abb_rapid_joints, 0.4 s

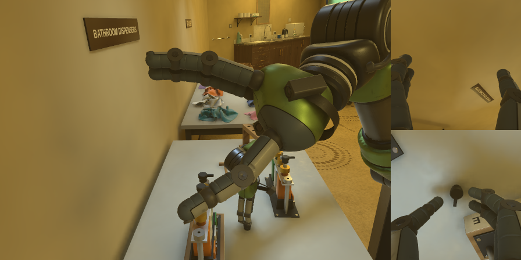R joints -40 14 64 -21 -112 -33, 403 5 57, 0 0 -100, 32 95 0, 39, tips 0 -29 145, 12 27 147, -12 27 147. L joints 35 2 141 -11 -86 -46, 512 496 559, 96 28 -8, -25 64 -73, 126, tips 0 75 145, 12 -74 147, -12 -74 147. Torso joints 827. Base. Camera 465 732 653, 12 -92 -37, -99 -10 -7
T_ROB_R: MoveAbsJ [-40.2,13.7,63.5,-20.9,-111.6,-33.0], vmax, fine, tool0;
T_ROB_R: g_MoveTo 38.8;
T_ROB_R: Set_thumb [0.0,-28.6,145.5];
T_ROB_R: Set_index [11.5,27.3,146.9];
T_ROB_R: Set_middle [-11.5,27.4,146.7];
T_ROB_L: MoveAbsJ [35.2,2.4,141.4,-10.6,-86.4,-46.3], vmax, fine, tool0;
T_ROB_L: g_MoveTo 126.1;
T_ROB_L: Set_thumb [0.0,75.2,145.4];
T_ROB_L: Set_index [11.5,-74.1,146.5];
T_ROB_L: Set_middle [-11.5,-74.1,146.5];
Set_torso [826.6];
Set_base [0.0,0.0,0.0];

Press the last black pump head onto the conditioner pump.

T_ROB_R: MoveAbsJ [-39.8,16.1,55.9,-19.4,-107.3,-29.6], vmax, fine, tool0;
T_ROB_R: g_MoveTo 32.6;
T_ROB_R: Set_thumb [0.0,-26.3,145.5];
T_ROB_R: Set_index [11.5,25.0,146.9];
T_ROB_R: Set_middle [-11.5,25.3,146.7];
T_ROB_L: MoveAbsJ [35.2,2.5,141.4,-10.7,-86.5,-46.3], vmax, fine, tool0;
Set_base [0.0,-0.1,0.0];
